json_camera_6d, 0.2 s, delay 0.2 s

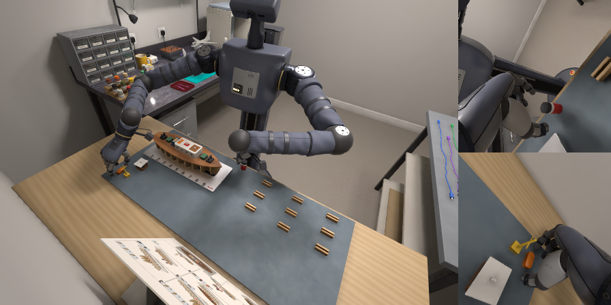R -443 65 843, -22 68 70, -44 57 -69, 34, tips 15 13 124, 15 81 125, 6 44 74, -10 40 66, -22 39 59. L 67 20 862, -25 49 83, -70 50 -51, 41, tips 15 -8 124, 15 -85 126, 6 -44 74, -10 -40 66, -21 -39 60. Base. Camera 671, 6 -74 -67
{"right": {"position": [-0.443, 0.065, 0.843], "rotation": [0.870, 0.461, -0.174, -0.441, 0.571, -0.692], "gripper": 0.034, "thumb": [0.015, 0.013, 0.124], "index": [0.015, 0.081, 0.125], "middle": [0.006, 0.044, 0.074], "ring": [-0.010, 0.040, 0.066], "little": [-0.022, 0.039, 0.059]}, "left": {"position": [0.067, 0.020, 0.862], "rotation": [0.666, 0.712, -0.221, -0.701, 0.499, -0.509], "gripper": 0.041, "thumb": [0.015, -0.008, 0.124], "index": [0.015, -0.085, 0.126], "middle": [0.006, -0.044, 0.074], "ring": [-0.010, -0.040, 0.066], "little": [-0.021, -0.039, 0.060]}, "base": [0.000, 0.000, 0.000]}

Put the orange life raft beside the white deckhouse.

{"right": {"position": [-0.444, 0.067, 0.847], "rotation": [0.869, 0.462, -0.174, -0.442, 0.571, -0.692], "gripper": 0.029, "thumb": [0.015, 0.017, 0.124], "index": [0.015, 0.076, 0.125], "middle": [0.006, 0.043, 0.074], "ring": [-0.011, 0.040, 0.066], "little": [-0.021, 0.039, 0.059]}, "left": {"position": [0.067, 0.020, 0.862], "rotation": [0.666, 0.712, -0.221, -0.701, 0.498, -0.510], "gripper": 0.041, "thumb": [0.015, -0.009, 0.124], "index": [0.015, -0.085, 0.126], "middle": [0.006, -0.044, 0.073], "ring": [-0.010, -0.041, 0.065], "little": [-0.021, -0.039, 0.059]}, "base": [0.000, 0.000, 0.000]}
